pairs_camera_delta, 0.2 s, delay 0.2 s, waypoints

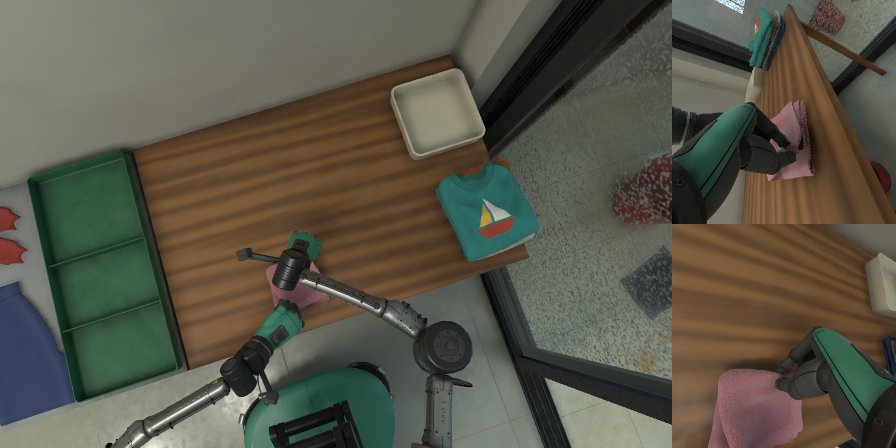R -95 87 1112, -7 46 89, 24 -86 46, 0, tips 9 35 125, 17 50 125, 7 45 63, -10 43 56, -22 42 51. L -117 206 1094, -10 -33 94, -88 47 7, 0, tips 16 -36 126, 16 -53 126, 7 -45 63, -10 -41 57, -22 -41 52. Base. Camera 1164, 0 -17 -99

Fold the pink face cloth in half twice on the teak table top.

R: position x=+0 y=-1 z=+0 thumb thumb_x=+7 thumb_y=+14 thumb_z=-3 index index_x=+2 index_y=-12 index_z=-4 middle middle_x=+0 middle_y=+0 middle_z=+0 ring ring_x=+0 ring_y=+0 ring_z=+0 little little_x=+1 little_y=-1 little_z=+1 | L: position x=-16 y=-2 z=-2 rotation rx=+0.4 ry=+1.0 rz=+5.9 thumb thumb_x=+0 thumb_y=-14 thumb_z=-5 index index_x=+2 index_y=+13 index_z=-5 middle middle_x=+0 middle_y=+0 middle_z=+0 ring ring_x=+0 ring_y=+0 ring_z=+0 little little_x=+0 little_y=-1 little_z=-1 | base forward=+0 left=+0 turn_left=+0.0
